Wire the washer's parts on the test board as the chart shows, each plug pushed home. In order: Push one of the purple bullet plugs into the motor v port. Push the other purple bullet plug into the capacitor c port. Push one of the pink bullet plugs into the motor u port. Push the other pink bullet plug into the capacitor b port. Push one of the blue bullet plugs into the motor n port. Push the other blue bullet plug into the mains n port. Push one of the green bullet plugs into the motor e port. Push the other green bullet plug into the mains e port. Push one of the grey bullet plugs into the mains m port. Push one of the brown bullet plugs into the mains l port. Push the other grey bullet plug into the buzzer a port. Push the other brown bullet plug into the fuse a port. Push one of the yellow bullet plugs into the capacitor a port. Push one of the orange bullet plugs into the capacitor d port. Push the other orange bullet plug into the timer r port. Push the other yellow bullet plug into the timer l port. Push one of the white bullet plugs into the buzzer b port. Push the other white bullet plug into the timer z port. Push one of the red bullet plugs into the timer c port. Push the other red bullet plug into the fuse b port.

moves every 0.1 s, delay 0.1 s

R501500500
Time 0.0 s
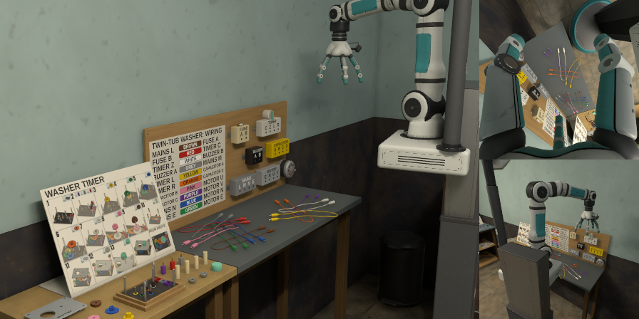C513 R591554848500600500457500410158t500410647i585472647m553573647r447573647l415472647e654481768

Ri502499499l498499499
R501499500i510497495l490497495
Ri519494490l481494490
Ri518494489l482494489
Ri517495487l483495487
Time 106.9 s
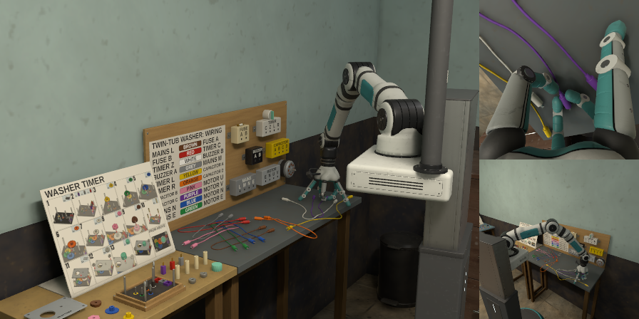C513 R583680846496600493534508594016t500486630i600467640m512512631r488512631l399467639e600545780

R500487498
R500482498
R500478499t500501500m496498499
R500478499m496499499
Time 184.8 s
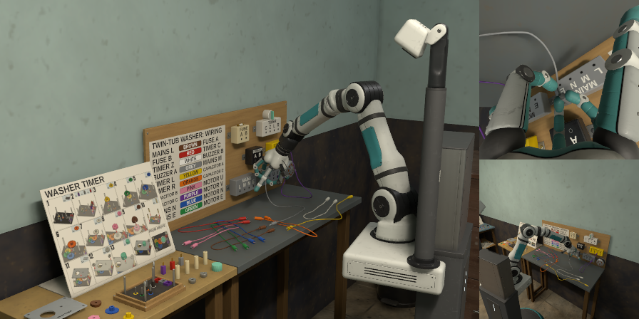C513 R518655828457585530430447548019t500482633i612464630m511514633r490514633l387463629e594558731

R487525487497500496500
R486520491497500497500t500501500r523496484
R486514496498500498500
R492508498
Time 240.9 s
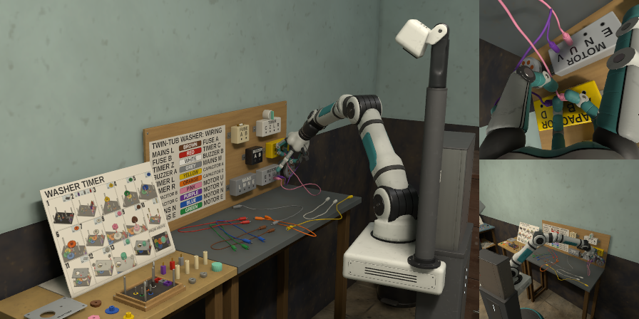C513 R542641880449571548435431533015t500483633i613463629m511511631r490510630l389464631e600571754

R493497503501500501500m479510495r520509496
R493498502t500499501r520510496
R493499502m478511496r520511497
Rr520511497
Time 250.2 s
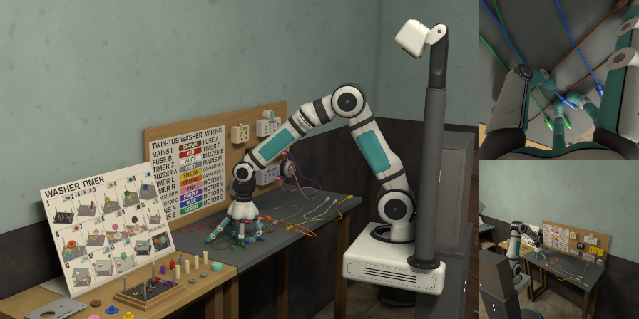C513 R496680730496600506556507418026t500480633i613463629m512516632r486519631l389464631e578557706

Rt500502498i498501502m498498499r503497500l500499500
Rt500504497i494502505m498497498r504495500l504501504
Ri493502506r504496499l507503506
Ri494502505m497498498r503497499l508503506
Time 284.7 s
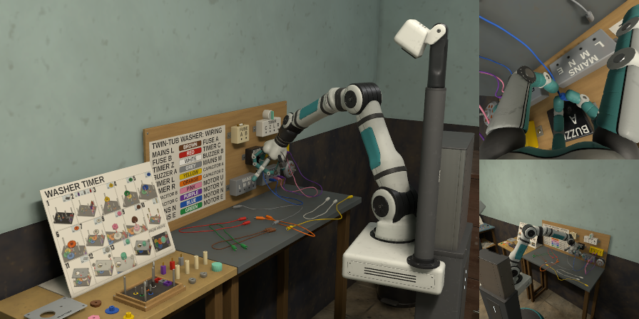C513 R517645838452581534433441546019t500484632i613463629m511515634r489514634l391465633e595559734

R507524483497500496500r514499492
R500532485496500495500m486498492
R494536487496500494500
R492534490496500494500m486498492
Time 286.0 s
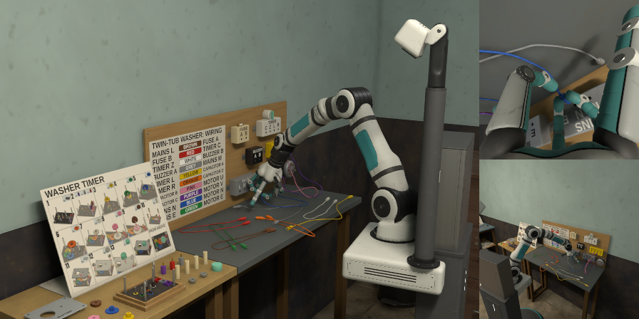C513 R514668829463589526427455551019t500483633i613463629m511515633r489514633l391465633e588563738

R493495503500495500500m485496491
R493496504t500499500
R494497504500499501500
R495497503502500503500m484496491
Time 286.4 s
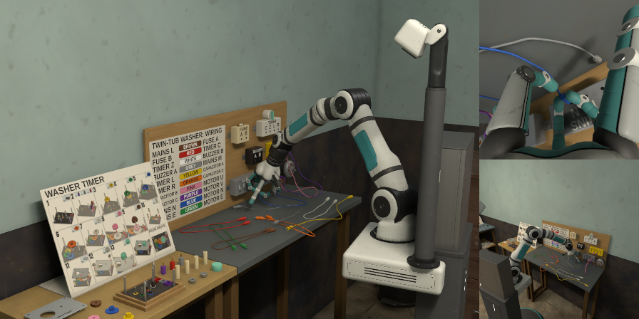C513 R511667830462589524425455548019t500483633i613463629m511515633r489514633l391465633e587565740

R497497504504501506500
R496496504506501509500r516500492
R496497504507502510500
R497496503505502507500r517502493
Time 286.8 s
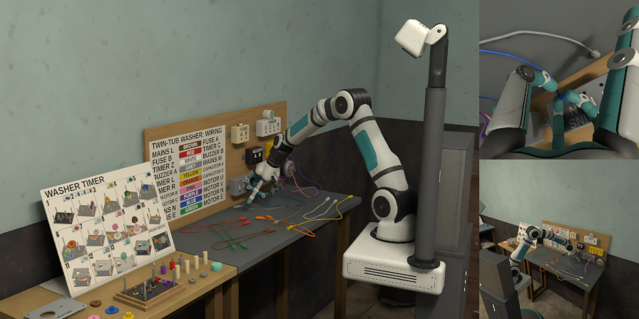C513 R510667831455585528429447546017t500483632i613463629m511512632r489511631l391465633e588564739

Rt500500501r517503494
R499496502m483501493r517504495
R499497502501500501500r517505495
Rm482502493r517506495
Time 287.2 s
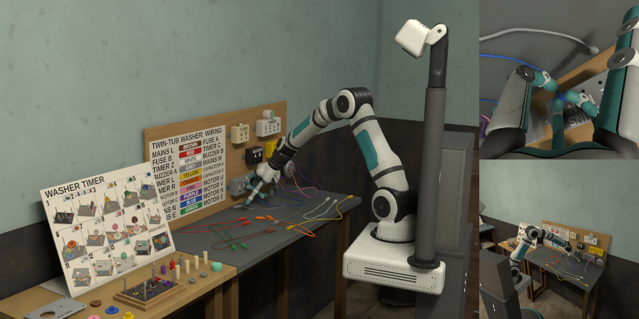C513 R509666831451581532432441545016t500483632i613463629m511511631r489511631l391465633e589563738

hold
Rm482503493r518507495
R500496502m482503494
R499496503501500501500r518508495
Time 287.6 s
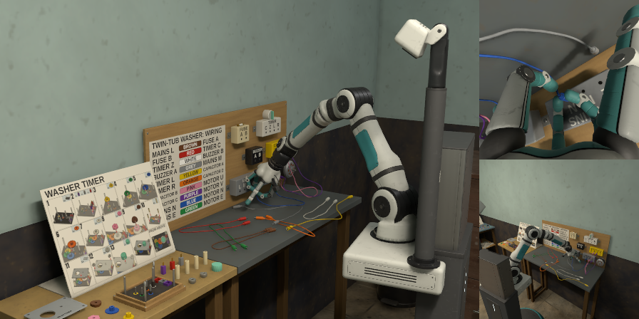C513 R509667831451581532433441545016t500483632i613463629m511512631r489511631l391465633e589563738

R497496503503501505500m481504494r518508495
R495496504506501509500t500499501r518508495
R494496505507501510500m481505494
R494497506506502508500r519509496
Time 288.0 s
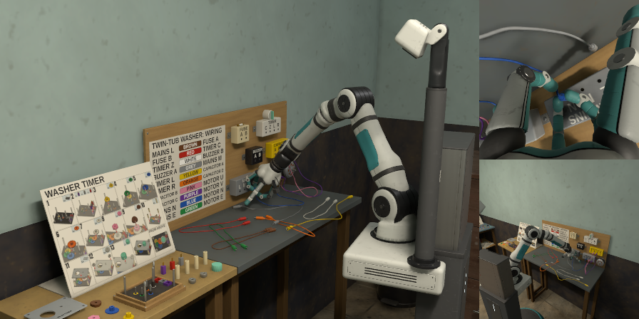C513 R509666832445575536438434542016t500483632i613463629m511511631r489511631l391465633e589563738

R495498505504501505500m480506495r519509497
R496497504r519510496
R495497505r520510497
R495498505m480507496r520511497
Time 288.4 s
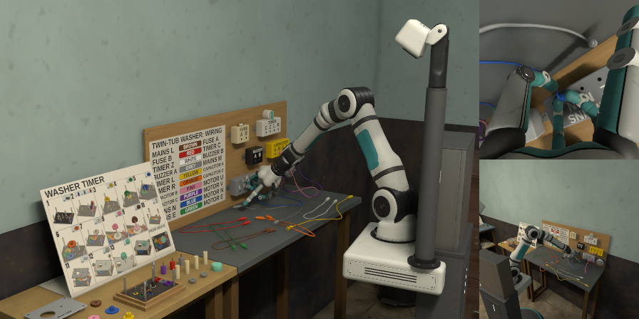C513 R508667833441570540442429540016t500483633i613463629m511511631r489512631l391465633e589563738

Rm479508496
R495499504m479509497r520512498
Rt500500501r520513498
Rm479510497
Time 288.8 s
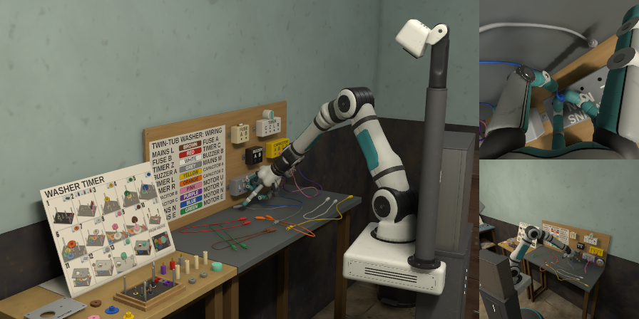C513 R508667833441570540443428540016t500483633i613463629m511511631r489512631l391465633e589563739

Rm478511497r521513498
Rr521514499
Rt500498501m479513498r520516499
R497499503t500494501m481517498r518519499
R499500501t500489500m484521498r515524498
R499500500t500486499m487525498r512527498
R499499501t500493499m488523497r511525497
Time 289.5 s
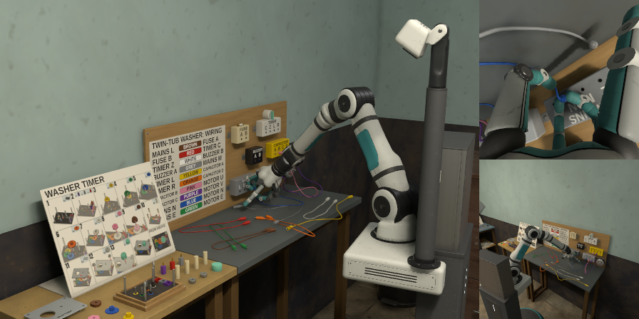C513 R508667832441570540443428540026t500477634i613463629m511516632r489517632l391465633e590563738

R500497501m489520498r511522498
R500496501t500502500m488518498r512519498
R500495501m489516499
R499495500m489513499r511514499
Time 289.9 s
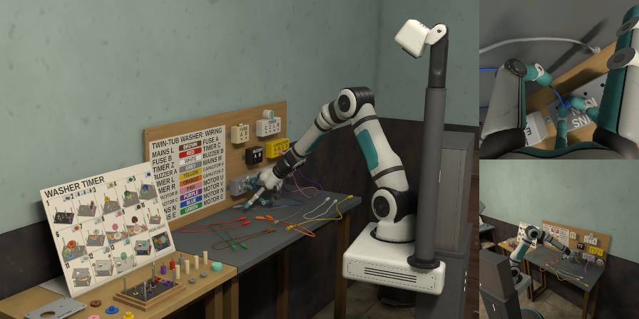C513 R510669831441570540442429540046t500471633i613463629m511529631r488530632l391465633e590563738

R499494501m490511500r511511499
R499493500m490509500r510509499
R501493499m491507500r510507499
R504492498m492506500r509505499
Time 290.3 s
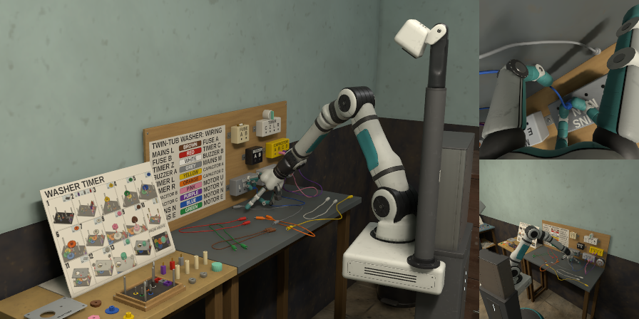C513 R510670831441570540442429540049t500471633i613463629m511532632r487533633l391465633e590562738

R509490494m493504500r509503499
R514489491m493502499r509501498
R518489487m493498497r509497496
R521493484t500501500m508494500r492493500
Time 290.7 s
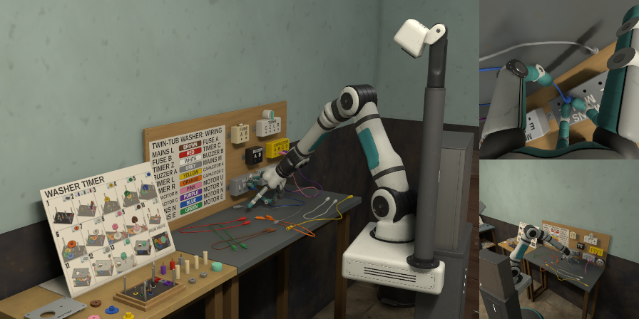C513 R513667829441570540443428540053t500471633i613463629m507536634r493537634l391465633e593560735

R519495479498495497500m509490499r491489499
R516496472496489493500m508491499r492490499
R510496469495484490500m503493499r497493499
R504497470494482488500
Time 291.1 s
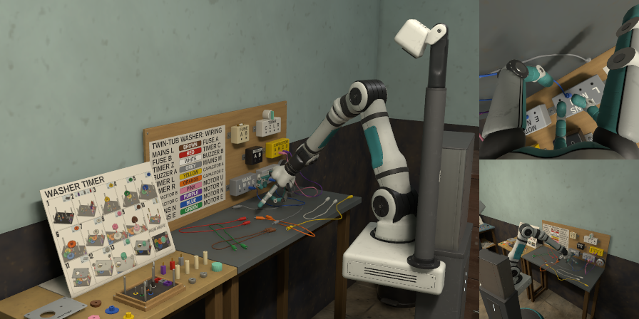C513 R521665820441573534437432536043t500472633i613463629m516526633r484526633l391465633e598556729

R500498470494480486500
R497498468495477484500
R494498467496475482500
R492498468497474482500
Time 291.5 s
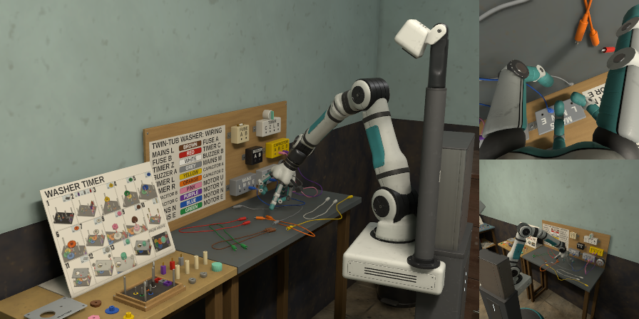C513 R522664806450586512416449518040t500472633i613463629m516523633r484523632l391465633e598555726

R490499468499474482500
R488500468501474481500
R486500469503475481500
R485500470505475483500
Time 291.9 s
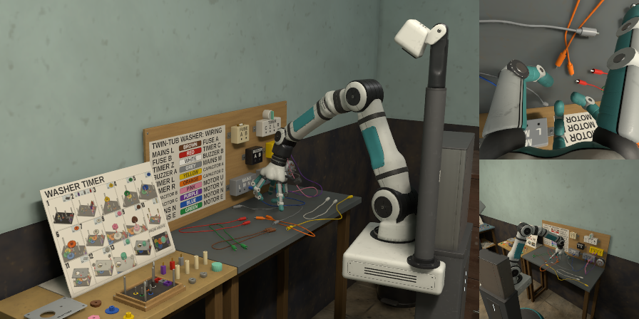C513 R517664789478597495405478479040t500472633i613463629m516523633r484523632l391465633e590556724

R484501472506475484500
R483503476507477485500
R482506482506481488500
R482508489505486492500
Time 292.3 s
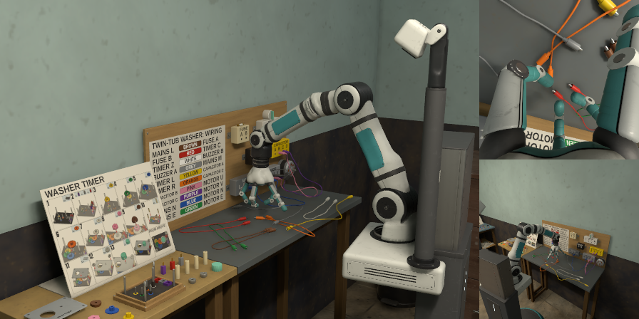C513 R511666778502600502416503445040t500472633i613463629m516523633r484523632l391465633e581559722

R486507495504491495500
R493503499502496498500
hold
hold
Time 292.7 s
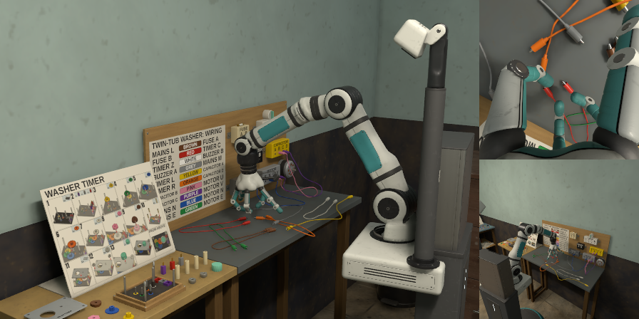C513 R506668777509599507424511436040t500472633i613463629m516523633r484523632l391465633e577561722

hold
R501508498500503500500
R500517497500505501500
R500522497500505501500
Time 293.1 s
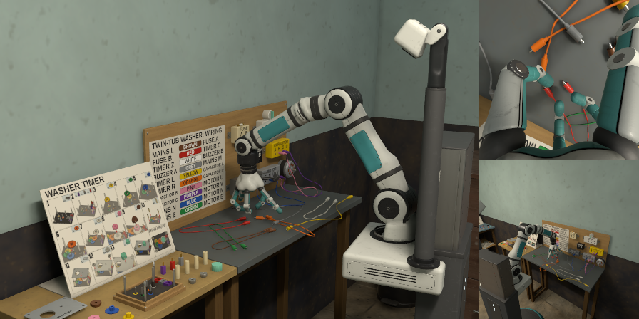C513 R506671776509599507422511439040t500472633i613463629m516523633r484523632l391465633e576562723

R501521497500505500500
R501516498
R501511499
R501506500
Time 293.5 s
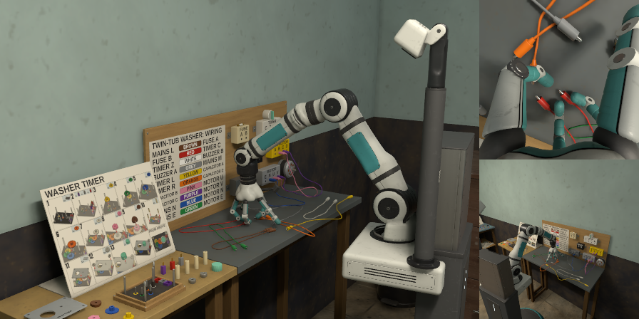C513 R506678775509599506419511443040t500472633i613463629m516523633r484523632l391465633e574564724

R501503500
R501501500
hold
Rt500503500m499499501r501499501
Rt500506500m497496501r503496501
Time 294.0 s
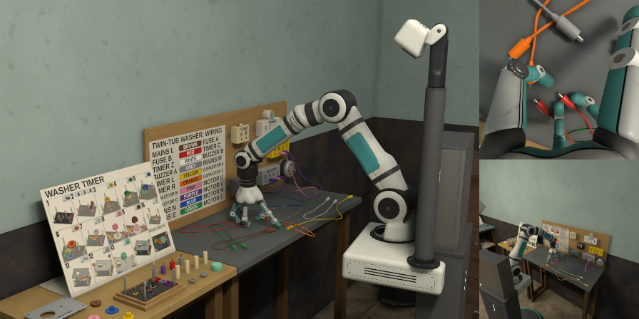C513 R505680775509599506419510443039t500473633i613463629m516522632r484522632l391465633e573564724

Rm495494501r505494501
Rt500505500m497496500r503496500
Rt500504500m497496500r503496500
Rt500504500m500501500r500501500
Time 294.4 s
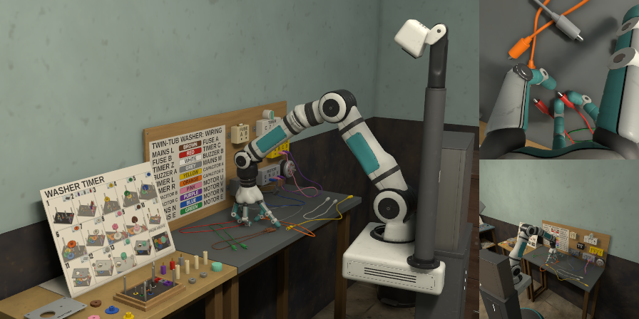C513 R505680775508599506419510443025t500480633i613463629m513517632r487517633l391465633e573564724

Rt500500499i499500501m499499499r501499499
Rt500501497i497501503m498498498r502498498l499499499
Rt500502497i493502506m497496498r503496498l503500502
Ri492503507r503497498l505501504
Rt500502499i494502505m496497498r504497498l506502504
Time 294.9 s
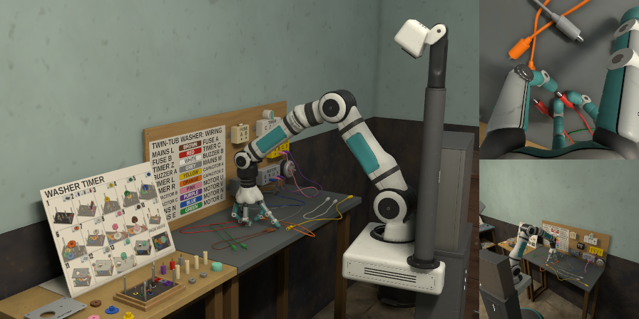C513 R506680775509599506419511443022t500482630i610464632m513515631r487515631l392465634e573564724

Rt500502499i494502505l503501503
Rt500502500i494502505l502501502
R501500500l502501501
hold
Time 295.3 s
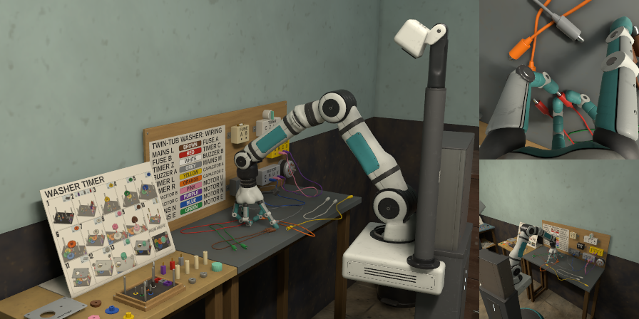C513 R506680775509599506419511443018t500485629i603466638m512513631r488513631l398466638e573564724

Ri497501502l504501503
R501500500499500501500l506502504
R501498500l505502504
R501496500i496501503l503501502
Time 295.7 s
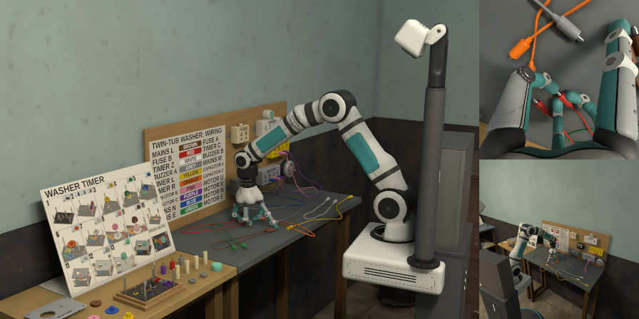C513 R506680775509599506419510443017t500485630i602467638m512513631r488513631l399467639e573564724

R501492500500500500500i496501503
R501487500
R501484500i500500499l501501501
R501484500i501500499l502501501
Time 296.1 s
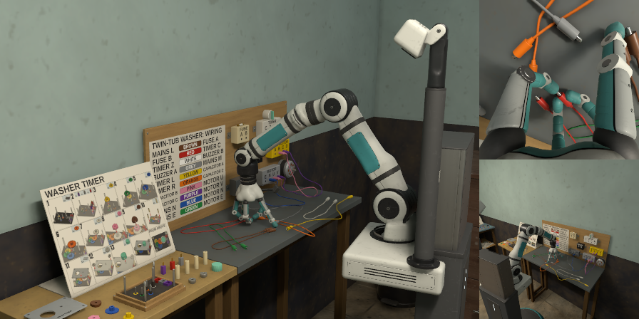C513 R506677775508599506418510443017t500485630i598468641m512513631r488513631l402468641e574563724

R501490500l501501500
hold
Rl502501501
Rl505501503
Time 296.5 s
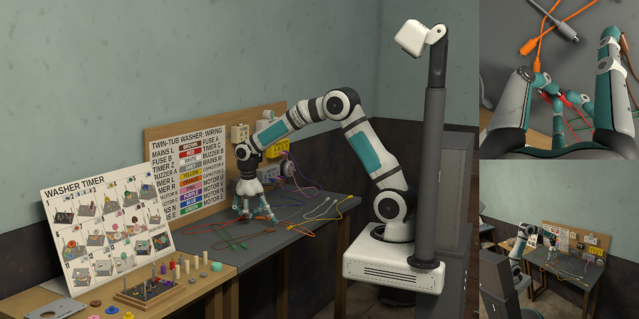C513 R505673775508599506418510443017t500485630i595469643m512513631r488513631l403469642e576562723

hold
R501499499500501500500
R500498491500507500500
R500496482500514500500
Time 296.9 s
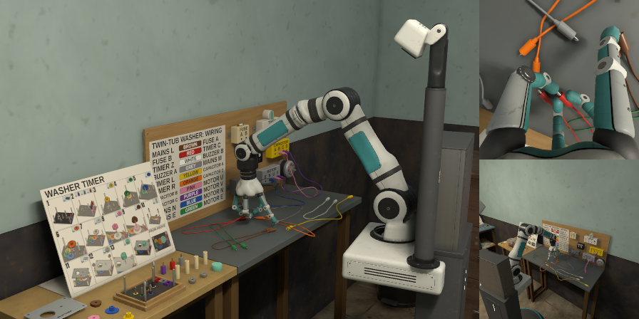C513 R505673774509599506417510445017t500485630i595469643m512513631r488512631l408470644e576562723

R498495474500521500500
R497496470500527500500
R494497470500530500500
R493498471500531500500
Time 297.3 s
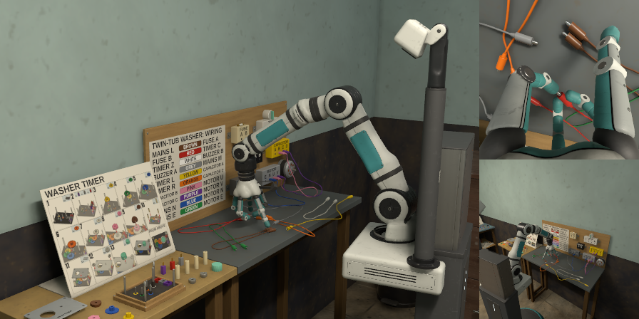C513 R504672763510599503404511476017t500485630i595469643m512513631r488512631l408470644e577560719

R492499473500531500500
R491499474499531500500
R490499475499532501500
R489500476500532501500
